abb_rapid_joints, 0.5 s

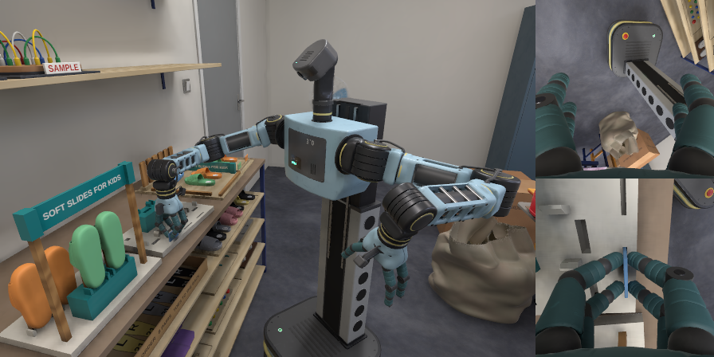R joints 72 31 -71 80 -106 97 96, 537 -161 47, -3 -1 -100, -63 78 1, 2, tips 19 -8 131, 19 10 131, -19 10 130, -19 -8 130. L joints 101 118 -92 123 -68 104 -78, 242 414 138, -13 -37 -92, 6 -93 36, 112, tips 19 66 131, 19 -66 131, -19 -66 131, -19 66 131. Torso joints 658. Base. Camera 735 791 594, -48 -80 -37, -85 52 -2
T_ROB_R: MoveAbsJ [71.6,31.2,-71.4,79.7,-106.4,97.1,96.4], vmax, fine, tool0;
T_ROB_R: g_MoveTo 1.9;
T_ROB_R: Set_thumb [18.6,-8.4,130.7];
T_ROB_R: Set_index [18.6,9.7,131.4];
T_ROB_R: Set_middle [-18.6,10.4,130.4];
T_ROB_R: Set_ring [-18.6,-8.0,130.3];
T_ROB_L: MoveAbsJ [100.7,118.1,-92.5,122.9,-67.6,103.7,-78.4], vmax, fine, tool0;
T_ROB_L: g_MoveTo 111.7;
T_ROB_L: Set_thumb [18.6,66.1,131.0];
T_ROB_L: Set_index [18.6,-66.1,131.0];
T_ROB_L: Set_middle [-18.6,-66.1,131.0];
T_ROB_L: Set_ring [-18.6,66.1,131.0];
Set_torso [658.4];
Set_base [0.0,0.0,0.0];

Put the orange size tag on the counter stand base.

T_ROB_R: MoveAbsJ [71.5,31.4,-71.4,79.8,-106.5,97.0,96.4], vmax, fine, tool0;
T_ROB_R: g_MoveTo 14.7;
T_ROB_R: Set_thumb [18.6,-15.4,130.7];
T_ROB_R: Set_index [18.6,15.7,130.4];
T_ROB_R: Set_middle [-18.6,15.3,131.3];
T_ROB_R: Set_ring [-18.6,-15.0,131.2];
